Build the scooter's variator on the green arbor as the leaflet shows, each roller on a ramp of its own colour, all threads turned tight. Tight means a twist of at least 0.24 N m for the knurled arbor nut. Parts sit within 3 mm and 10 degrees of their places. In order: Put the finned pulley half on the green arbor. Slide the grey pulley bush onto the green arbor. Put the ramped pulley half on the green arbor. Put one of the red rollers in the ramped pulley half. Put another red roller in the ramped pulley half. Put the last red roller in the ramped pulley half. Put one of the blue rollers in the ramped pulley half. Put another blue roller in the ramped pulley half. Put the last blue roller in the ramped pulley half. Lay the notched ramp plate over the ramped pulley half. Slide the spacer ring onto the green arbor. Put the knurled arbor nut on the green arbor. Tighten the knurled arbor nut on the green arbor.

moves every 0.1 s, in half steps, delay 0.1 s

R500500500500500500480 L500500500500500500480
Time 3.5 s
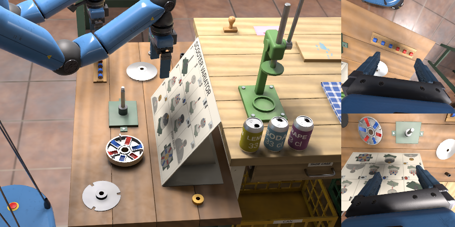C541 R503731566500600500469500595094e438698527 L443759649500600500469500595094e375720611

R489510504500492500500 L499506496500514500500
R473526511500480500500 L500516488500534500500
R449540523500456500500 L501526482500558500500
R422546534500428498500 L502532478500582498500
R409546539500410498500 L500534478500590498500
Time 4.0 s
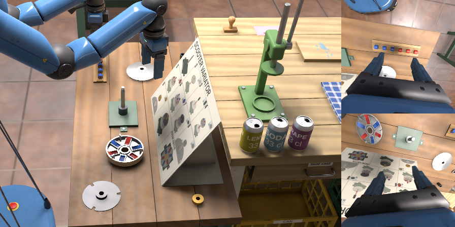C541 R495738570500600500446500584074e433701527 L443763646500600500502500600074e374720610

R409540539502404500500 L498532479500586498500
R411538538502402500500 L500526482498568498500
R409538537500402500500 L501520486498544500500
R414540536500410500500 L502512492500522500500
R420542535502424500500
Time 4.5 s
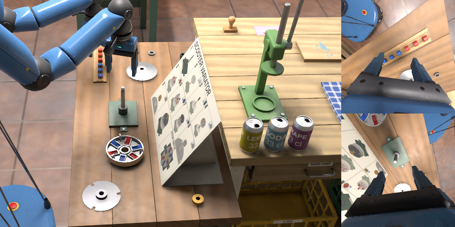C541 R469749581501600501400500509074e416712526 L443771641501600499560500580074e371722607

R440536527502448500500
R465528514500470500500 L500498500500500500500
R485518505500486502500
R496508501 L500500500
hold
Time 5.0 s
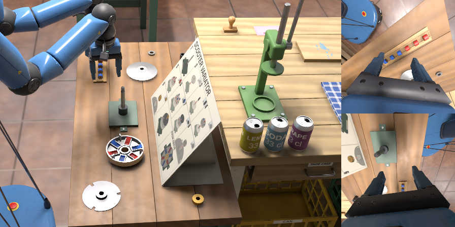C541 R458757585500600502403500474074e408715525 L443771641501600499561500579074e371722607

hold
hold
B502502498
B507507494
B513514489
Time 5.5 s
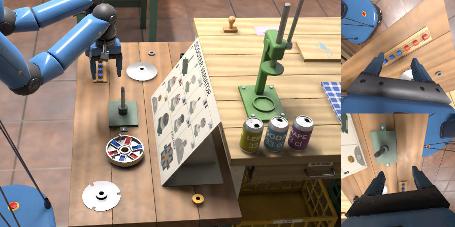C541 R458757586499600502403500474074e408715525 L444771641501600499561500579074e372722608

R503502505500500500500 B520521484
B525527479
B529531476
B532533474
B533534473
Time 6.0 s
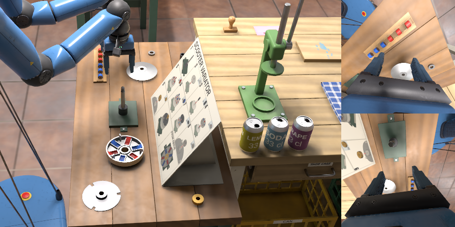C541 R469757593500600502402500481074e414715536 L458771650501600499567500575074e383722621

B532533473
B530531474
B527527477
B521522482
B515517487
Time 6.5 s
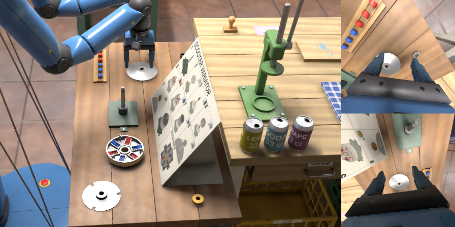C541 R485757602500600502400500490074e425715551 L480771660501600499574500568074e403722638

B509510492
hold
hold
R494516510 L496504488502516498500
R494540530 L498514484500534498500
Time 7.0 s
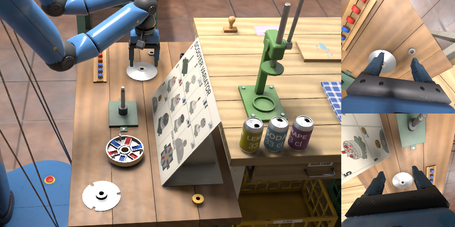C541 R489757605500600502400500493074e428715554 L485771662501600499576500565074e408722642

R496564554 L500524482500554500500
R494580568 L502526480500570500500
R492572562 L500522482500562500500
R492554546502502498500 L498516484500546500500
R496532528 L496510486500530500500
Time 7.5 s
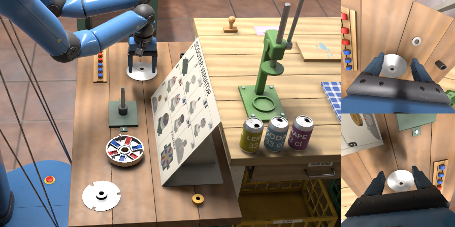C541 R487775619499600501400500493074e430712561 L485777657500600499598500518074e406722641

R496518514 L496508488500518500500
R498508506 L498504492500508500500
L500502498
hold
hold
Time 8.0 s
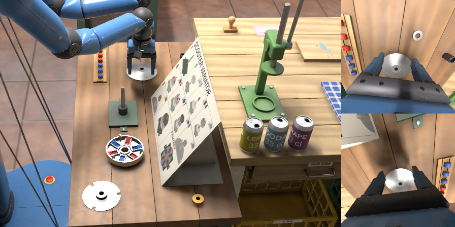C541 R487779622500600502400500494074e431711564 L485779655500600499600500506074e406722640

R500500500
hold
hold
hold
hold
hold
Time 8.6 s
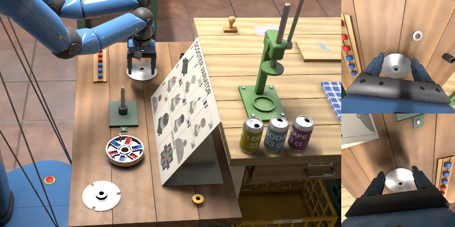C541 R487779622500600503400500494074e431711564 L485779655500600499600500506074e406722640

R502498500 L502498502
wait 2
R500500500
hold
R500510502 L500512500
R502530504 L502530502
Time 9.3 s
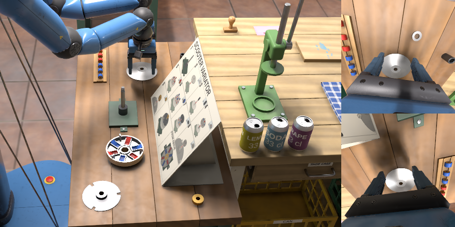C541 R487779622500600503400501494074e431710564 L485779655500600499600500506074e406722640

R504538504 L504538502
R502532502 L502532502498500500500
R500526500 L500524500
R500522500500500500500 L500522500
R500520500 L500522500
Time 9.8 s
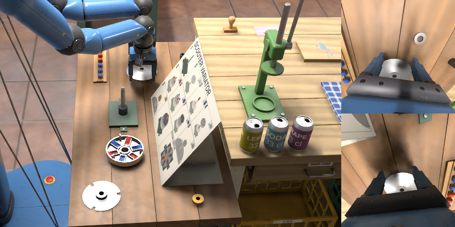C541 R488788623500600502400500494074e433709566 L485788655500600498600500506074e407722641

R500518500 L500518500
R500514500 L500512500
hold
hold
L500500500
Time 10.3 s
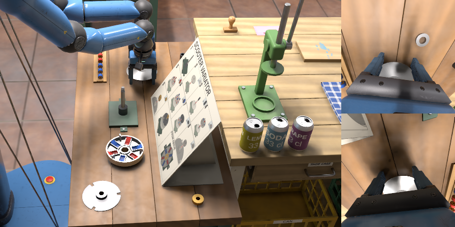C541 R488791623500600502400500494074e434707568 L486791655500600498600500506074e408722641

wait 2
R500500504 L500498496
R500500510 L500498492
R500498512 L500500490
R498498510 L500500490
R500498510 L500500488500502500500
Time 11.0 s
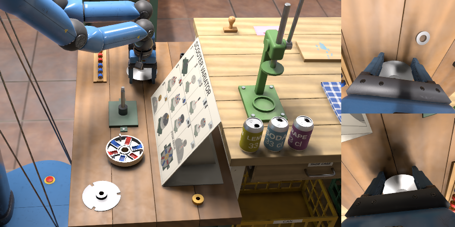C541 R488791624500600502400500494074e435706569 L486791654500600498600500507074e408722640

R500498512 L500500486
R500498514
hold
R500498514504500500500
hold
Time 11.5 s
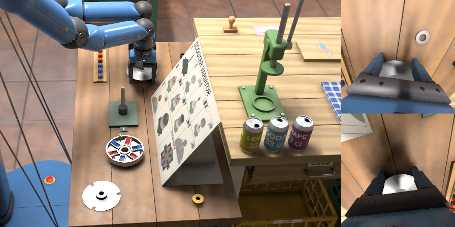C541 R487791624500600500400500494075e436705570 L486791654500600500600500506075e408722640

hold
L498498488
R500488514e500488502 L498490488e498490500
R500474514e500474502 L498476488e500476500
R500464514e500466504 L500468488e500468500
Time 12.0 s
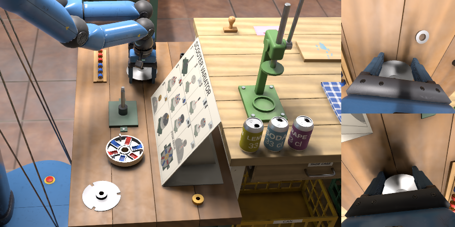C541 R487791624499600500400499493075e436704570 L486790654500600500600500506075e407721640

R500466514e500470502 L498474488e500472500
Re500484502 L498486488
hold
hold
hold
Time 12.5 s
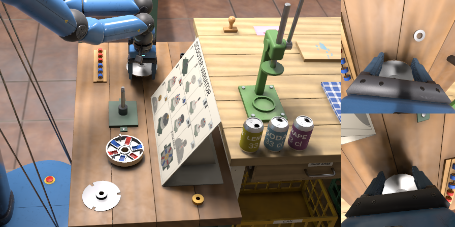C541 R487786624499600500400499494075e436699570 L486785654500600500600500506075e407716640

hold
hold
R500476514 L498482488
R500458510 L498464484
R498438496 L496446470
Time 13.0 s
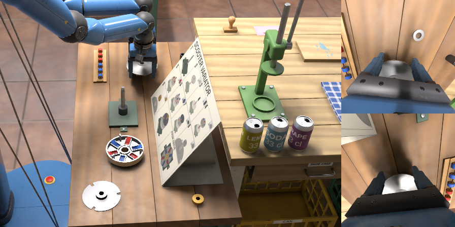C541 R487783624499600500400499494075e435700570 L486782654500600500600500506075e407716640

R492426478 L492434450
R488428456 L486434430
R484438442 L482442416
R484446434 L482450408
R484454430 L480458404494500500500
